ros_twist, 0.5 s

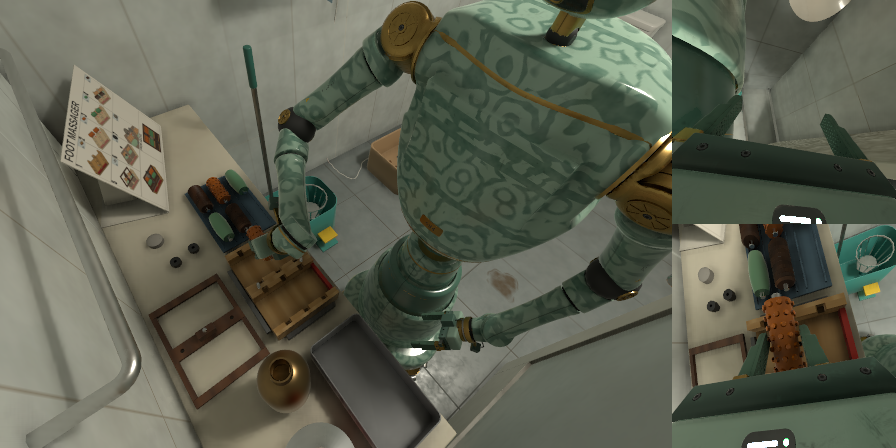R 426 -283 867, 10 -60 -80, -98 6 -16, 43. L 176 135 635, 46 -61 -64, 89 29 36, 110. Base. Camera 602 141 1606, -41 -39 -83, -75 66 6

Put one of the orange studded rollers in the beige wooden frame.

right_twist: {linear: {x: 0.091, y: 0.202, z: -0.004}, angular: {x: -0.09, y: -0.14, z: 0.00}}
right_gripper: {position: 0.028}
left_twist: {linear: {x: 0.000, y: 0.000, z: 0.000}, angular: {x: 0.00, y: 0.00, z: 0.00}}
left_gripper: {position: 0.110}
cmd_vel: {linear: {x: 0.000, y: 0.000}, angular: {z: 0.000}}
